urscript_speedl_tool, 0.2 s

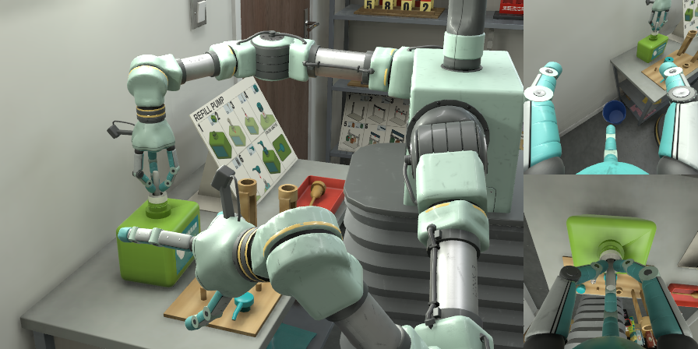R -236 608 1367, 0 100 0, 70 0 72, 10, tips 0 -13 147, 11 6 147, -11 6 147. L -105 441 761, -60 42 68, 61 -31 73, 142, tips 0 82 147, 71 -41 147, -71 -41 147. Base. Camera 813, -1 40 92, 100 1 0

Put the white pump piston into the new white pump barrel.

speedl(in_tool([0.001, 0.003, -0.079, 0.00, 0.00, 0.00]), a=5) # right
rq_move(228) # right
set_thumb([0.000, -0.016, 0.002]) # right
set_index([0.013, 0.008, 0.002]) # right
set_middle([-0.013, 0.010, 0.001]) # right
speedl(in_tool([0.000, 0.000, 0.000, 0.00, 0.00, 0.00]), a=5) # left
rq_move(0) # left
set_thumb([0.000, 0.000, 0.000]) # left
set_index([0.000, 0.000, 0.000]) # left
set_middle([0.000, 0.000, 0.000]) # left
set_base([0.000, 0.000, 0.00])
